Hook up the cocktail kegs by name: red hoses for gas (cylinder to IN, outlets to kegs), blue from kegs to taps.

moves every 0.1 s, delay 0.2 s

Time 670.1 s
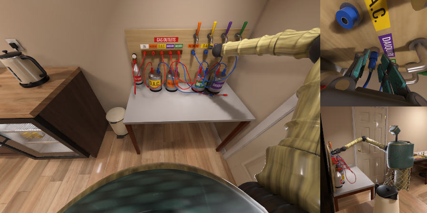C546 R622583489544533584558419502034e629524332

R503492452505510506500
R510494449506513508500
R513495448506513508500
R513495449506513508500
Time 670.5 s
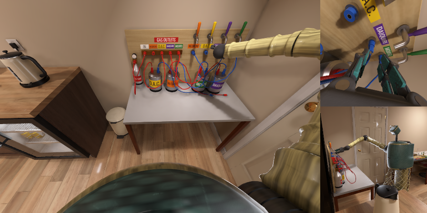C546 R622579470550531580563423490034e638521322

R514497449506514508500
R514499449506515509500
R515504452506515509500
R515510456506516509500
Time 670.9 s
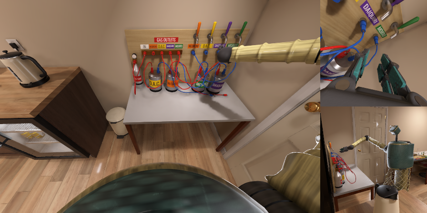C546 R628577445562531572569435468034e653523306

R515516461507516509500e516519487
R515522467507515509500
R517530472506515509500
R517535477506515509500
